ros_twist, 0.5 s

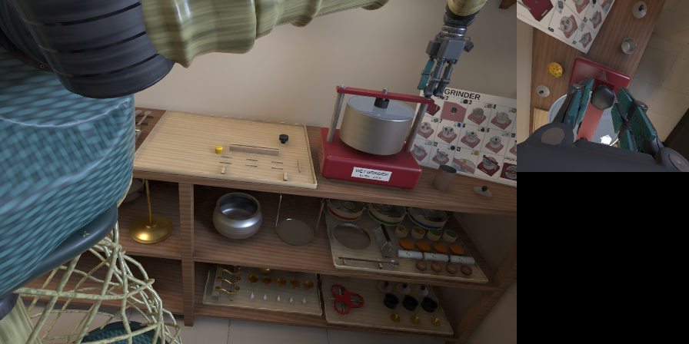R 993 -392 316, -1 0 -100, -80 -60 0, 43. Base. Camera -118 -574 581, 69 49 -54, 63 -77 10

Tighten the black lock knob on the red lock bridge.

twist: {linear: {x: 0.001, y: 0.000, z: 0.000}, angular: {x: 0.01, y: 0.00, z: 1.99}}
gripper: {position: 0.043}
cmd_vel: {linear: {x: 0.000, y: 0.000}, angular: {z: 0.000}}
